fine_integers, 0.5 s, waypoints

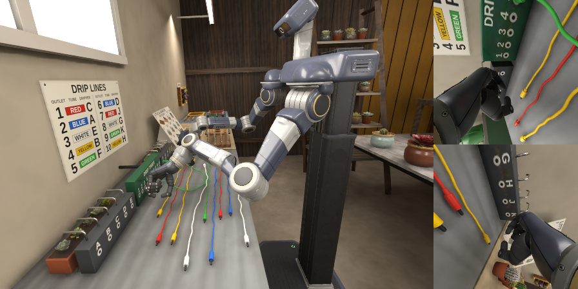R 583 -416 63, 7 -66 -75, 99 11 -1, 9, tips 18 30 107, 18 64 108, 6 44 74, -10 40 66, -21 39 59. L 587 207 60, 6 66 -75, -99 11 2, 9, tips 17 -30 107, 18 -64 108, 6 -43 75, -10 -40 66, -21 -39 59. Base. Camera 347 846 458, 3 -95 -30, -100 -2 -4
58313,-41579,6285,16854,18966,-6469,880,1754,2990,10663,1785,6377,10814,645,4364,7399,-984,4017,6592,-2147,3936,5930,58705,20744,5965,-16835,18941,6540,898,1744,-2982,10676,1764,-6445,10776,640,-4315,7461,-956,-3967,6618,-2142,-3891,5949,0,0,0

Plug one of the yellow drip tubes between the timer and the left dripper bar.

58005,-42912,127,18144,18065,-6762,907,1766,3006,10662,1781,6357,10813,643,4370,7416,-989,4018,6605,-2132,3883,5945,58550,21689,66,-17974,18057,6733,930,1752,-2986,10676,1764,-6419,10773,638,-4325,7481,-957,-3969,6632,-2128,-3891,5952,1,-1,0
